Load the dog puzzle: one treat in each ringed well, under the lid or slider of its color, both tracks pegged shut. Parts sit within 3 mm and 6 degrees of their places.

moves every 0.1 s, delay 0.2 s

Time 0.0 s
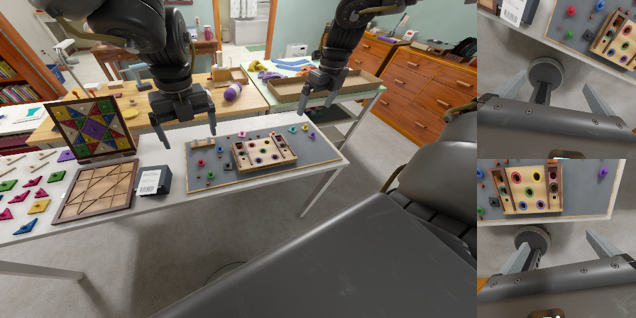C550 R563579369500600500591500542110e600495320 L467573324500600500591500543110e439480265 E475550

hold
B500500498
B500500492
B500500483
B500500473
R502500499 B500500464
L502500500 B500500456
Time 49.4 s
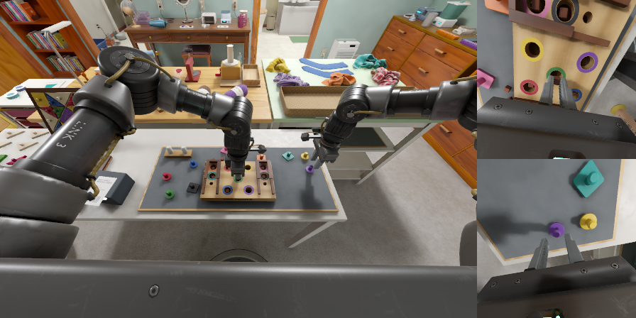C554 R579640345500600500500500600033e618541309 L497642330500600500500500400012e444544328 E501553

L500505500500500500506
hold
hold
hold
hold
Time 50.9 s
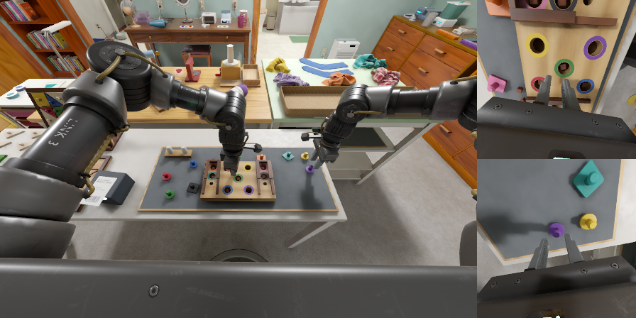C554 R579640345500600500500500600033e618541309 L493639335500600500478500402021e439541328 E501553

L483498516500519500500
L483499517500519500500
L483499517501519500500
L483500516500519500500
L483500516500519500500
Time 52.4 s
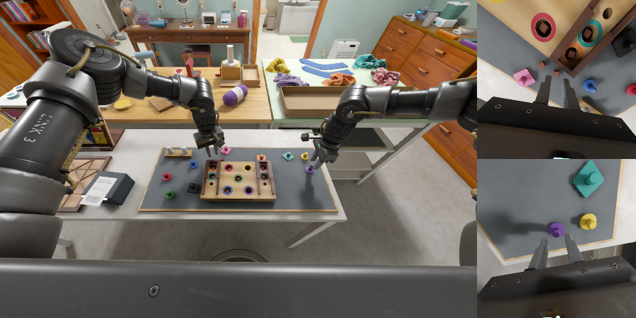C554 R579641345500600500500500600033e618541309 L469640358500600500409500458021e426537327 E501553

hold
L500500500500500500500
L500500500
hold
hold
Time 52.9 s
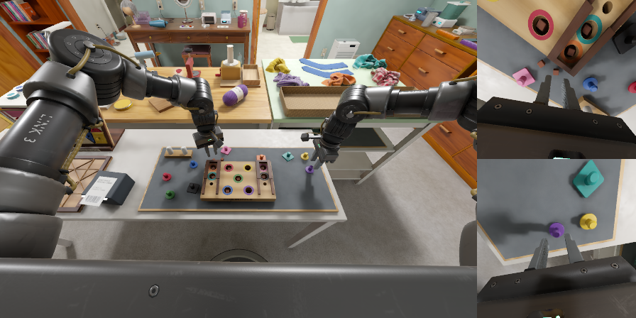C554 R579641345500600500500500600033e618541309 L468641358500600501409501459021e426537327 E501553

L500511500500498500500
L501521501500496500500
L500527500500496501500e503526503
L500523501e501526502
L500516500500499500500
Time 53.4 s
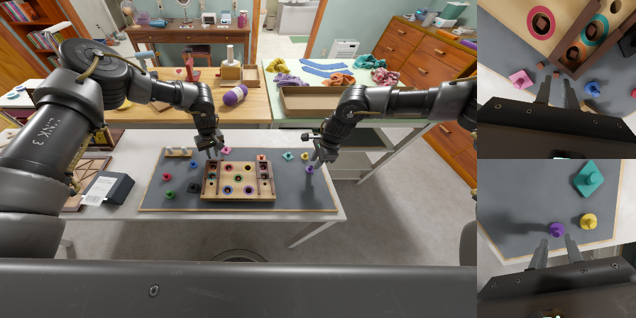C554 R579641345500600500500500600033e618541310 L469646359500600500410500456021e427541328 E501553

L499509500
hold
L500502499
hold
L500500500500500500489
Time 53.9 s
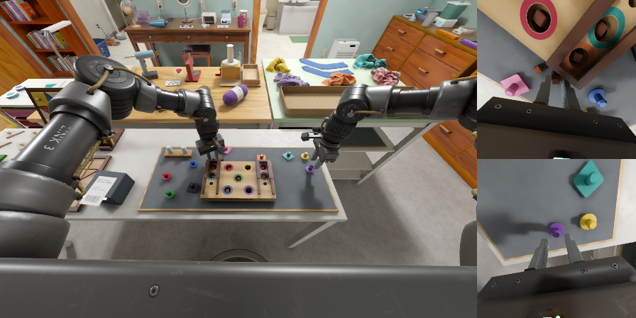C554 R579640345500600500500500600033e618541309 L468651359500600500411500455021e427548328 E501553

L500499500
hold
hold
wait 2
L500494500
L500486500
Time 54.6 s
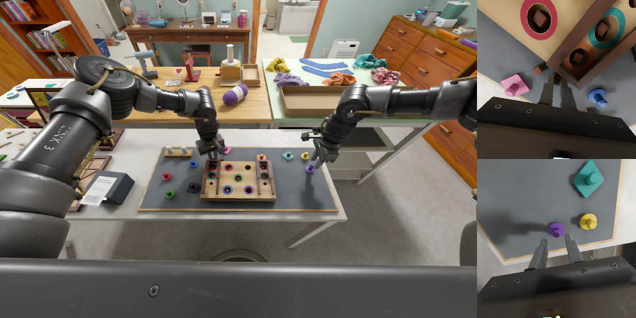C554 R579640345500600500500500600033e618541309 L468651359500600500411500455012e427548328 E501553

L500474500
L501466498500499500500
L509469490500492500500
L518479481500485500500
L524489474500480500500
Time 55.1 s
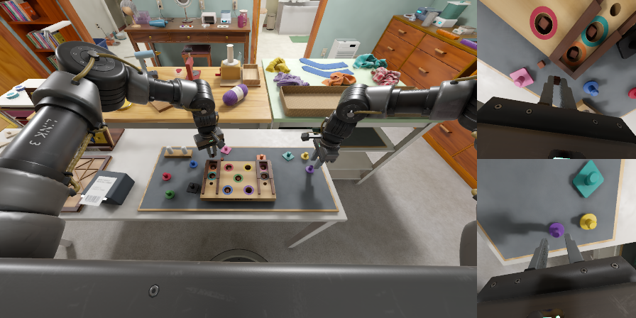C554 R579640345500600500500500600033e618541309 L469641358500600500411500454012e425542328 E501553

L527494472500479500500
L528497471500479500500
L528499470499479500500e518502501
L527500471499479500500
L527500471500479500500
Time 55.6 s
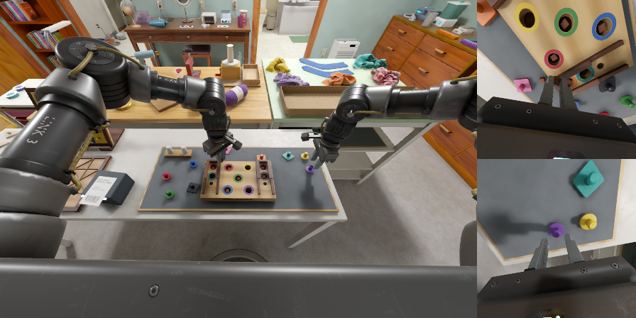C554 R579640345500600500500500600033e618541309 L481636346500600501431501428012e428540328 E501553

L527500471500479500500
L527500471500479500500
L527501471499479500500e525505499
L527502471500479500500e529496497
L528502471500479500500e531497496
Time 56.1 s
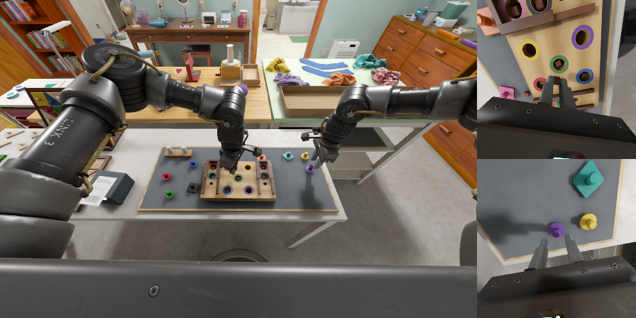C554 R579640345500600500500500600033e618541309 L494637332500600500460500408012e438542328 E501553

L526503472500479500500e528503496
L522503476499481500500
L516505482500484500500
L509504490500489500500
L505503495
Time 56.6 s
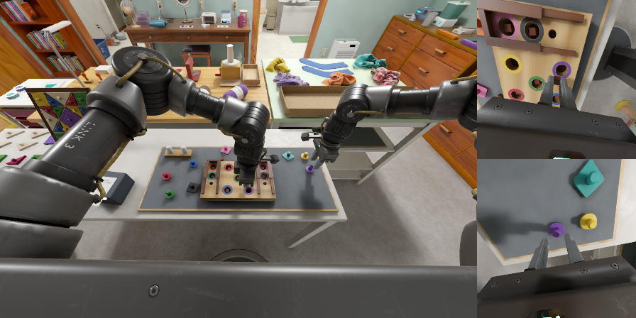C554 R579640345500600500500500600033e618541309 L506638319499600500493500400012e451543327 E501553

hold
hold
hold
L500507500500500499500
L500514500
L500516500
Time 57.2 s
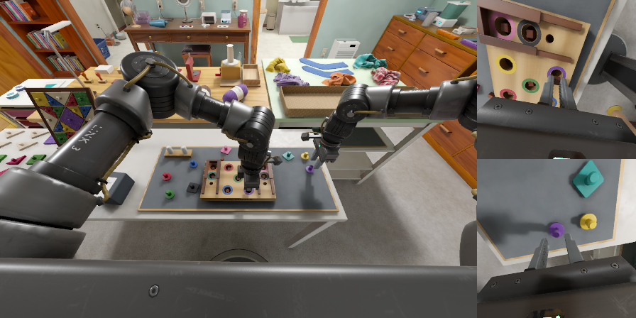C554 R579640345500600500500500600033e618541309 L508639317500600500500500400012e454545326 E501553

L500513500
L499509500
L499505500500500500506
hold
hold
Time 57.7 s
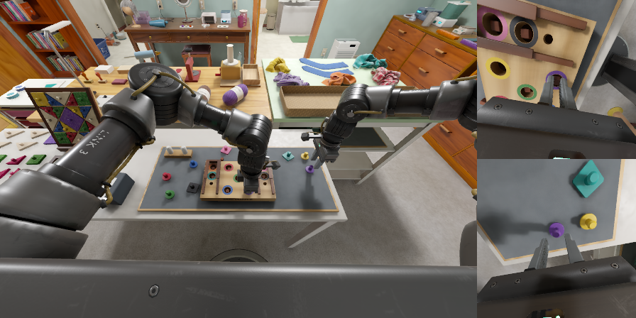C554 R579640345500600500500500600033e618541309 L508645317500600500500500400012e454550326 E501553

hold
hold
hold
L500493500
L499487501500498500500
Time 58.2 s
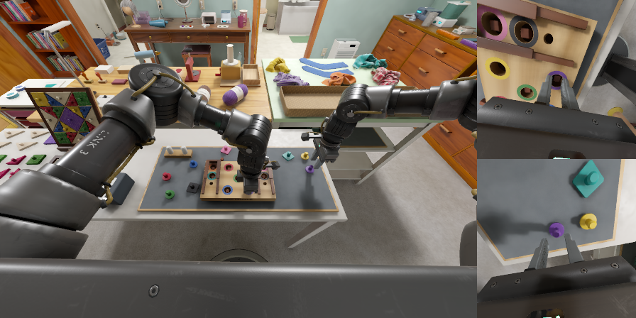C554 R579640345500600500500500600033e618541309 L508645317500600500500500400018e454550326 E501553

L494484508500492500500
L488487516500484500509
L484491522500480500500
L482494525500479500500e483489502
L481496526500479500500e485485501
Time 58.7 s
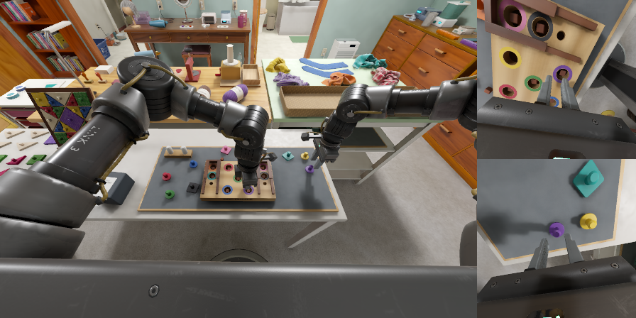C554 R579640345500600500500500600033e618541309 L505640321500600500514500401018e451547327 E501553

L482497525500479500500e485489501
L482498525500479500500
L482499526500478500500
L481499526500478500500
L482500525500479500500
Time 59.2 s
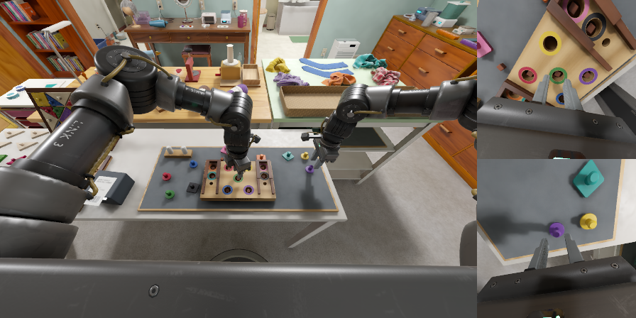C554 R579640345500600500500500600033e618541309 L496638333500600500547500412027e442543328 E501553

L482500525500479500500
L483501525500479500500
L482501525500479500500
L482501525500479500500
L482501526500479500500
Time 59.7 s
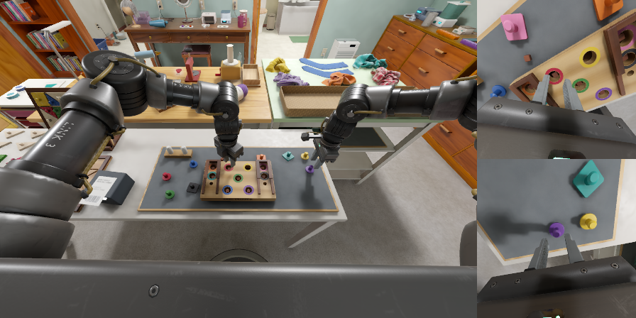C554 R579640345500600500500500600033e618541309 L488639346500600500575500434027e435545328 E501553

L482502525501479500500e493501500
L484503522501481500500
L487503518500483500500
L492503511500489500500
L496502506
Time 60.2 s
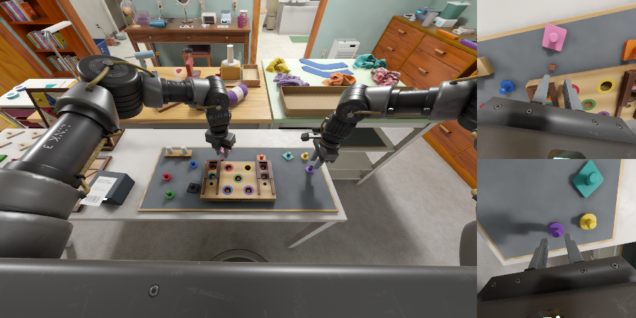C554 R579641345500600500500500600033e618541309 L480640357501600500593500463027e431547329 E501553

hold
hold
L500500500
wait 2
L500511499500501500500
L501522499500502500500
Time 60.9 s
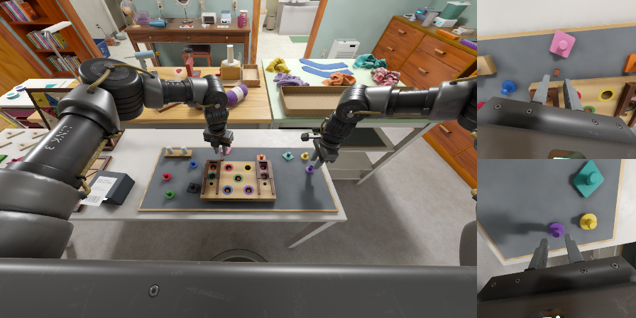C554 R579641345500600500500500600033e618541309 L478641360500600500595500470027e431548329 E501553

L501527500
L500523501
L500516500
L500509499
hold
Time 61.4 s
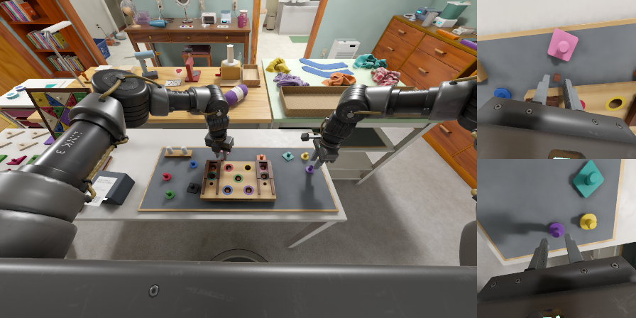C554 R579641345500600500500500600033e618541309 L478649360500600500595500468027e432554329 E501553

L500501500
L500500500500500500483
hold
hold
L500500500
hold
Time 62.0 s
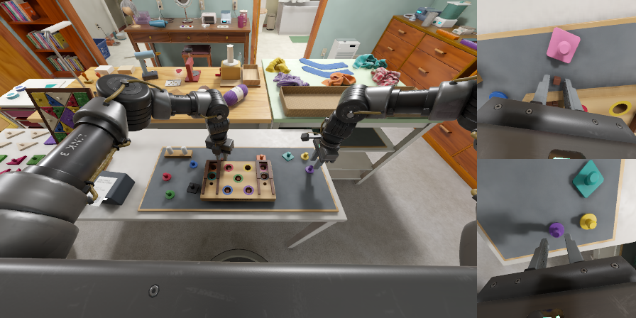C554 R579641345500600500500500600033e618541309 L478652359500600500595500468020e432556329 E501553

hold
L500494500
L500487500500501500500
L501480499500508500500
L503477498500515500500
L505477497500520500500
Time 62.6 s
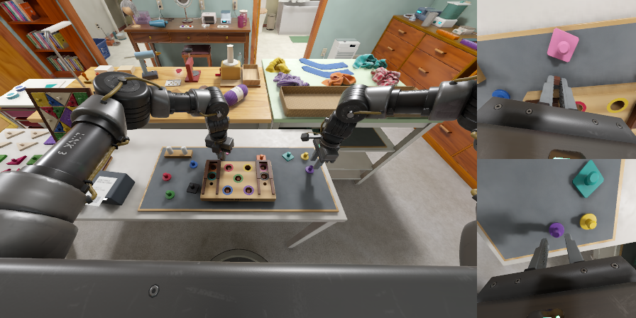C554 R579641345500600500500500600033e618541309 L478649359500600500594500467012e432555329 E501553

L508478496500521500500e507477499
L511481494500522501500e509479499
L515483492500521500500
L518490490500521500500
L520494489500520500500
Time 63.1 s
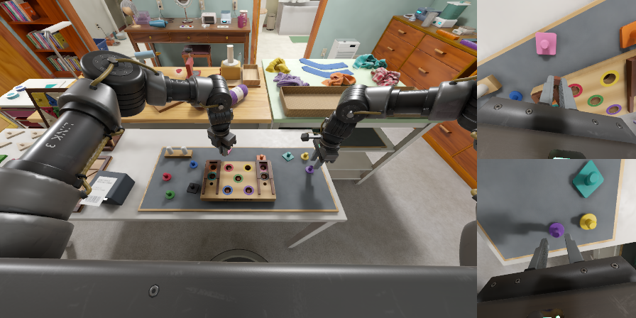C554 R579641345500600500500500600033e618541309 L482639358500600500578500438012e434545328 E501553

L521499489500520500500
L521499489499520500500
L521500488499521500500
L521500489500521500500
L521501489500521500500
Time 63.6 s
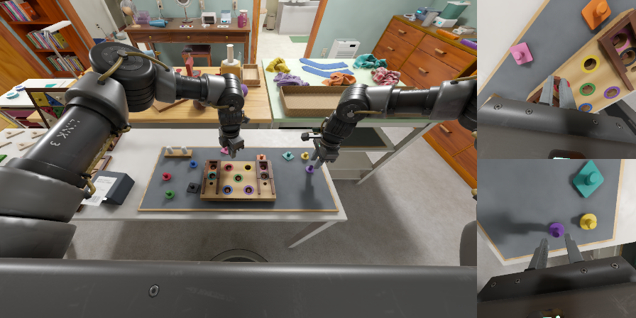C554 R579640345500600500500500600033e618541309 L492636353500600500552500415012e441542328 E501553

L521501489500521500500e521493496
L521502489500521500500e520494496
L521503489500520500500
L519505489500518500500
L517506490500516500500
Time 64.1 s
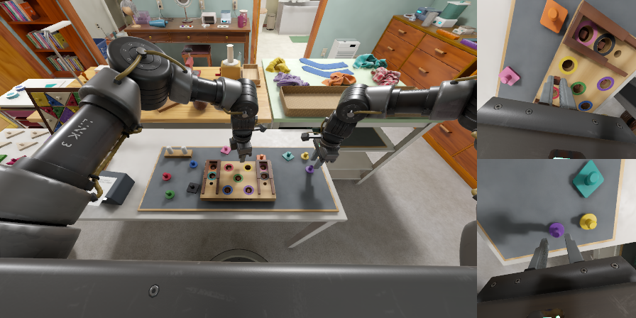C554 R579640345500600500500500600033e618541309 L502637347500600500519500402012e450540326 E501553

L512505494500511500500
L506504497
hold
hold
hold
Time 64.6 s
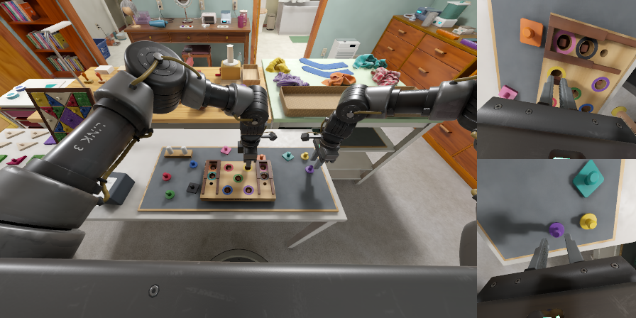C554 R579641345500600500500500600033e618541309 L508639344500600500501500400012e457541325 E501553

hold
hold
L500507500501501499500
L499513500
L499516499
L500513500
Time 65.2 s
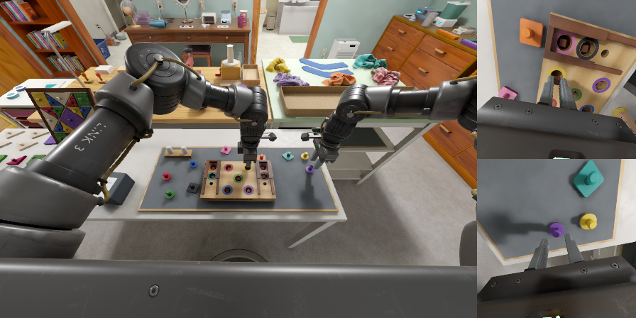C554 R579641345500600500500500600033e618541309 L508641344500600500500500400012e457541325 E501553

L501509500
L500505500500500500506
hold
hold
hold
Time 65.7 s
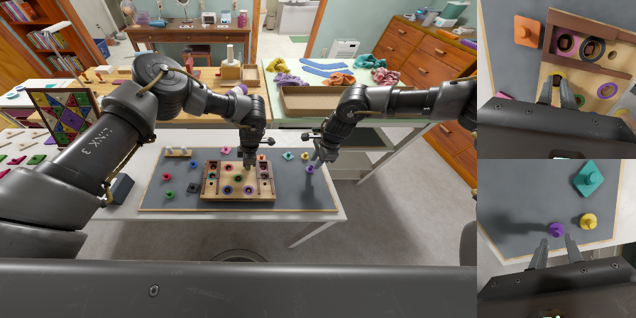C554 R579641345500600500500500600033e618541309 L508646344500600500500500400018e457546325 E501553

hold
hold
L500493500
L499486502500501500500
L490483512500505500500
L480486523500510500514
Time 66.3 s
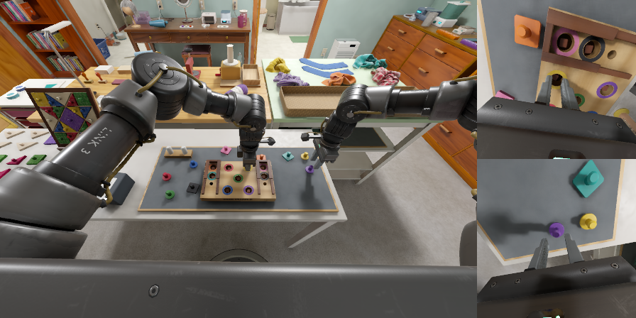C554 R579641345500600500500500600033e618541309 L508645344500600500500500400018e457545325 E501553

L472491532500513500500
L470494536500514500500e489490501
L469498537500514500500
L470499536500514500500e491502502
L470501536500514500500e491510503
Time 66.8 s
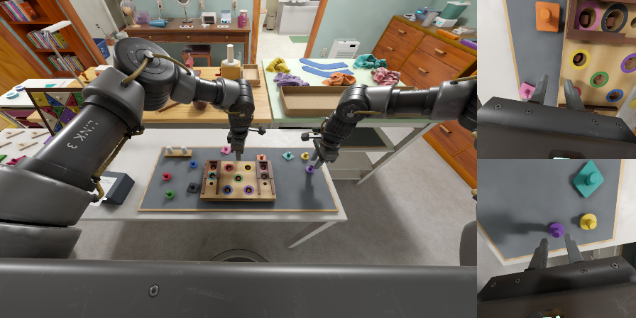C554 R579640345500600500500500600033e618541309 L497639357500600500482500402032e452540326 E501553

L471502534500513500500e493516503
L476504527500512500500e496516502
L484504519501511500500e499512500
L491504511501507501500e502510500
L496502505
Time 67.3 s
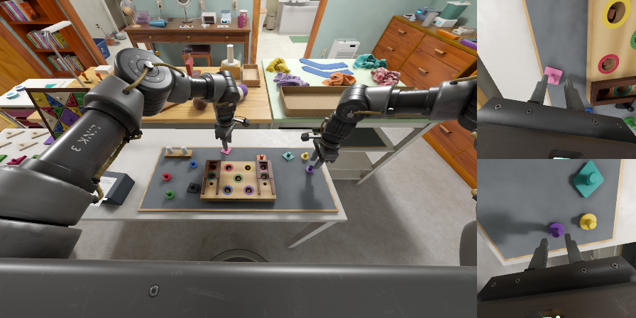C554 R579640345500600500500500600033e618541309 L484640372501600499461500408032e448544327 E501553

L499500501500501500500
hold
hold
L500500500
hold
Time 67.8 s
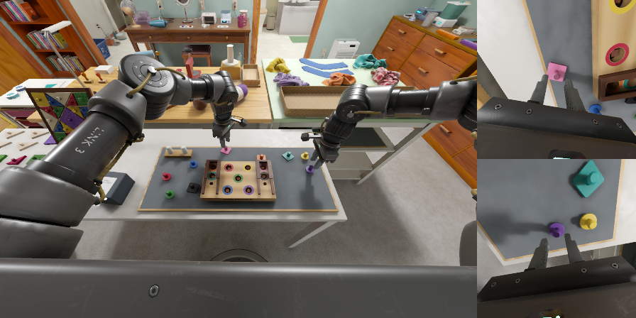C554 R579641345500600500500500600033e618541309 L482641374500600500456500410032e449547327 E501553

L500504500
L499512500500499500500
L499517500
L499518500
L500514500
L500509500
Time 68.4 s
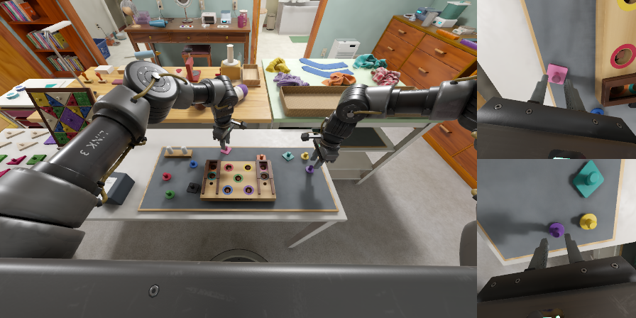C554 R579640345500600500500500600033e618541309 L482646374500600500457500410032e449550327 E501553

hold
L500501500
hold
L500500499500500500477
L500500499
L500500500
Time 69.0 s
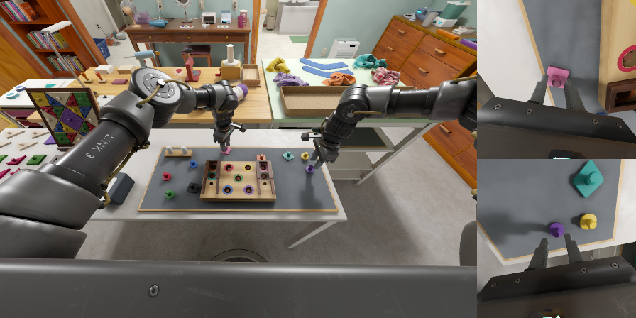C554 R579640345500600500500500600033e618541309 L482649375500600500457500410032e450553327 E501553

hold
hold
hold
L500500500500500500493
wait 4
L500494500
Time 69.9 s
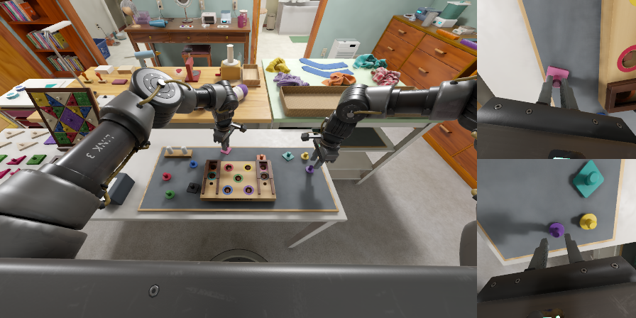C554 R579640345500600500500500600033e618541309 L482649375500600500457500410016e450553327 E501553

L501486498
L505476491500497500500
L511471481500494500500
L518473469500493500500
L523478461500493500500
L527486455500492500500
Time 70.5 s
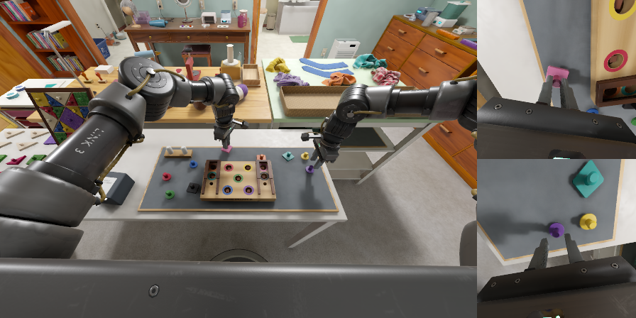C554 R579640345500600500500500600033e618541309 L484642371500600500460500408016e447547327 E501553

L528491454499492500500e502493499
L529496452499492500500e507497499
L528499453499493500500e512498498
L529500452500493500500e514501498
L529500452500493500500
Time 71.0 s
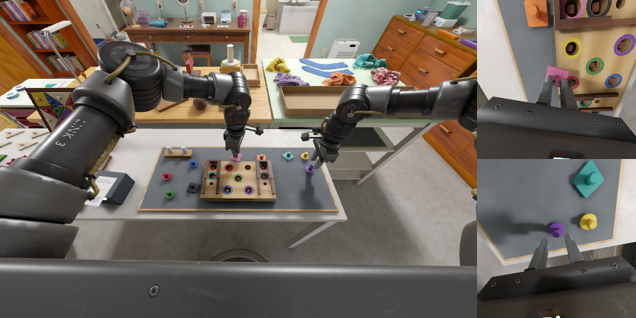C554 R579641345500600500500500600033e618541309 L497635351500600500473500404016e446541327 E501553

L529500453500492500500e524499495
L529501452499492500500e528494493
L528501453499492500500
L527501454499493500500
L526502456500493500500
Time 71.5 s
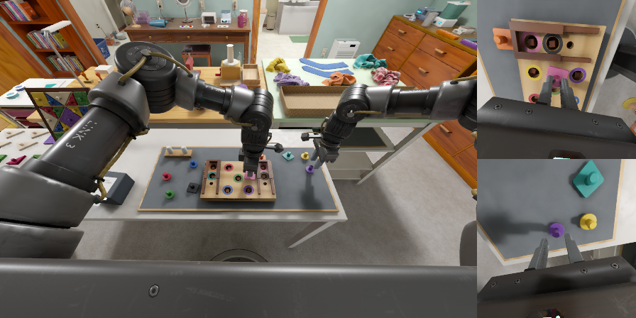C554 R579640345500600500500500600033e618541309 L511635328500600501485501401016e456540325 E501553

L524503461500493500500
L519504469500493500500
L514504478499494500500
L507503487500496500500
L503503493
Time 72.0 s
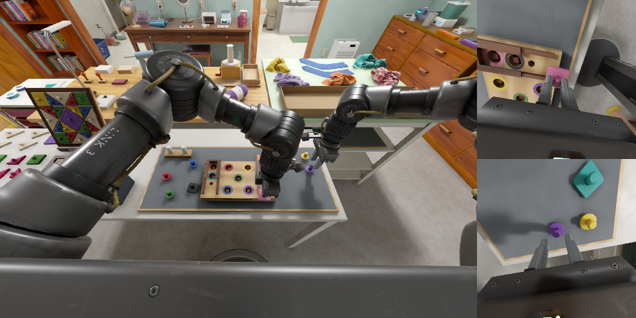C554 R579640345500600500500500600033e618541309 L523636308500600500497500400016e469543321 E501553

hold
hold
hold
R499508501 L500506500
R497516501 L500511500500499500500
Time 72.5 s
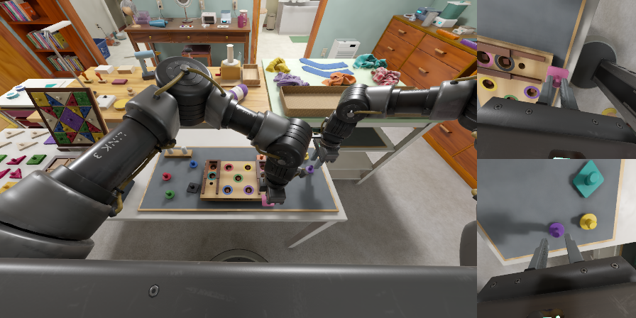C554 R579640345500600500500500600033e618541309 L525637305500600500501500400016e472545320 E501553

R497519501 L500512500
R498516501501500501500 L500508502
R499511500 L500504504
R500507500501500500477 L500501507
L500501513
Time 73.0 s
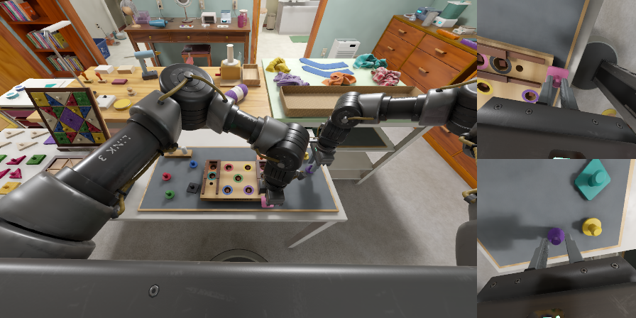C554 R578647345500600500500500600033e617545310 L525641305500600500501500400016e472548320 E501553

L499501520
L499501526e494496503
L499501529e494495503
L500500530e496496502
R500500500500500500493 L500500532e498498501
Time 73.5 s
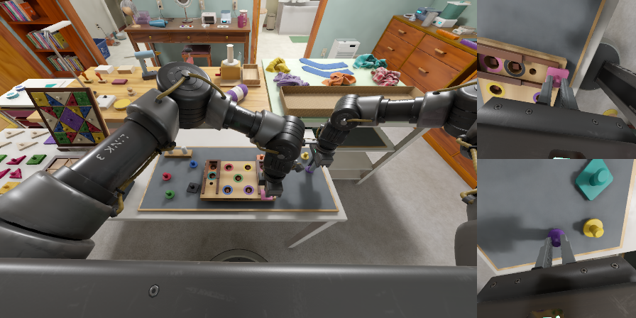C554 R578648346500600501500499600016e617546311 L525641313500600500502500400016e471547321 E501553

L500500531e500498500
L500500531
L501500530
L500500530
L500500530
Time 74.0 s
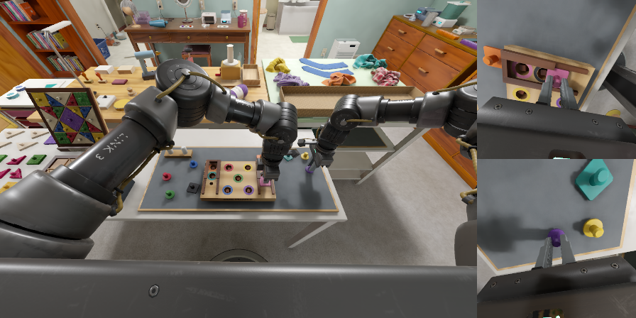C554 R578648346500600501500499600016e617546311 L525641328500600500502500400016e470546321 E501553

L500500530
L500500525
L500500520
L500500513
L500500507
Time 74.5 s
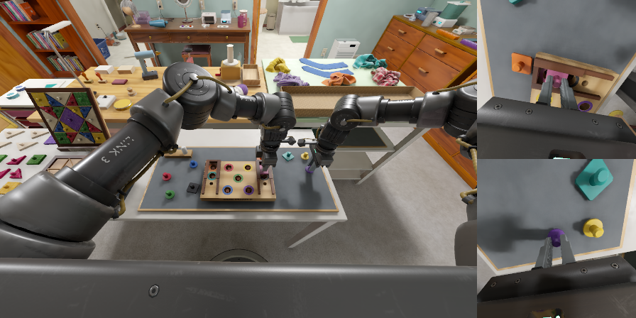C554 R578648346500600501500499600016e617546311 L525641342500600500501500400016e473547320 E501553

L500500503
hold
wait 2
L499500500500500500510
hold
hold
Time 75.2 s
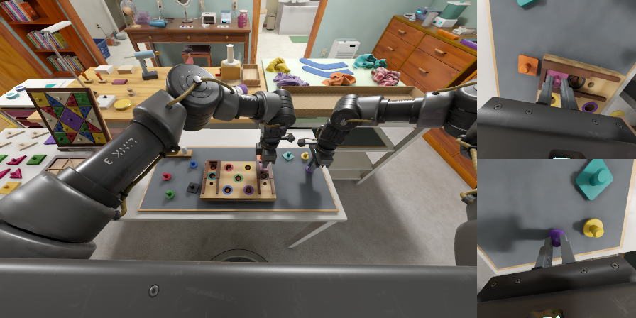C554 R578648346500600501500499600016e617546311 L525641344500600500501500400016e474548319 E501553

L500500500
R500496500 L500495500
R500490500 L500486500
R495481498 L491481501
R486473494 L475485502
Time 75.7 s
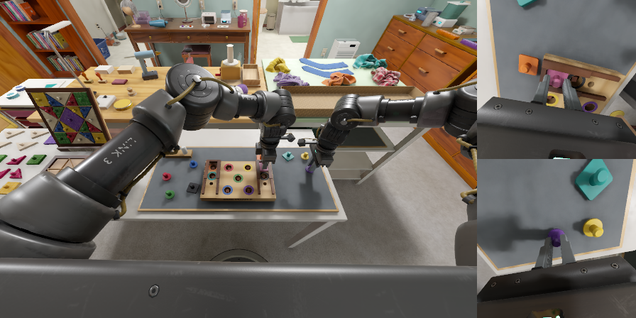C554 R578648345500600501500499600016e617546311 L525640344500600500501500400026e474548319 E501553

R473470489 L458491504500500500507e455486516
R459474484499500500500 L446495505e447487516
R450481480 L441497505e443489514
R447488478 L439499505e441492511
R445493478 L440499505
